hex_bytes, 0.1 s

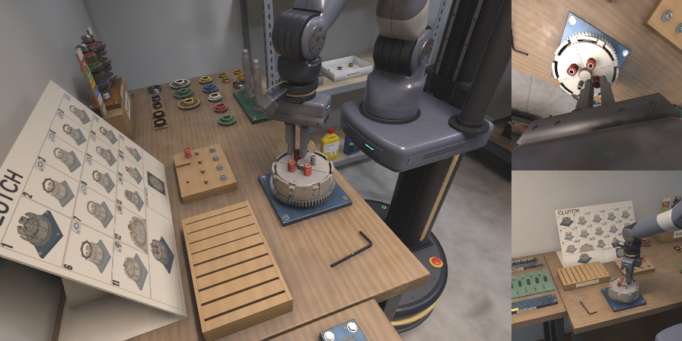R 57 363 513, -1 100 0, -89 -1 45, 15. Base. Camera 1344, -5 63 78, 100 8 0

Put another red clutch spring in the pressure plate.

8067FD803800800800C5E800800800
